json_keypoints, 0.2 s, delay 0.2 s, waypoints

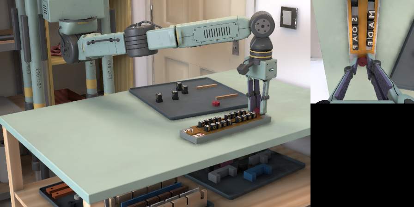R 780 389 44, 0 0 -100, -98 -21 0, 23. Base. Camera 2009 -460 534, -88 37 -31, 39 92 -2
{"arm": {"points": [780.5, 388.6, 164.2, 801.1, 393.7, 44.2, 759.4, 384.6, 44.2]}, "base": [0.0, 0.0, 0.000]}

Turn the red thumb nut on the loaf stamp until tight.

{"arm": {"points": [781.2, 390.4, 160.1, 796.6, 393.1, 40.1, 765.0, 387.5, 40.2]}, "base": [-0.4, 0.4, 0.000]}
